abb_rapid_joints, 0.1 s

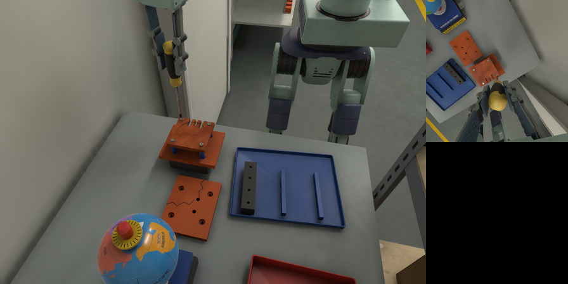R joints 69 37 35 81 -22 69 -10, 412 -411 269, 0 -1 -100, -38 -92 1, 32. Torso joints 397. Base. Camera 902 -241 589, -65 -12 -75, -15 99 -3
MoveAbsJ [69.5,36.7,34.9,80.7,-21.8,68.8,-9.8], vmax, fine, tool0;
g_MoveTo 31.6;
Set_torso [396.5];
Set_base [0.0,0.0,0.0];

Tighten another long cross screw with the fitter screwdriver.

MoveAbsJ [73.4,38.3,41.5,81.1,-25.9,69.8,-34.4], vmax, fine, tool0;
g_MoveTo 23.0;
Set_base [-0.1,0.0,0.0];
